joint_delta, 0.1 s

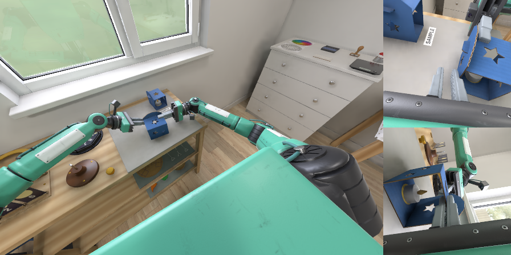R joints 36 39 -43 85 -40 60 2, 612 -126 89, 3 100 0, 0 0 100, 1. L joints 67 29 -81 84 110 -37 132, 659 -41 59, 12 -84 -53, -99 -15 1, 14. Torso joints 542. Base. Camera 122 -38 569, 56 -32 -77, -49 -87 0

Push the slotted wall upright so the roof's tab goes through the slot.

R497499501500496500489499 L499493505484506492489500 B500500500
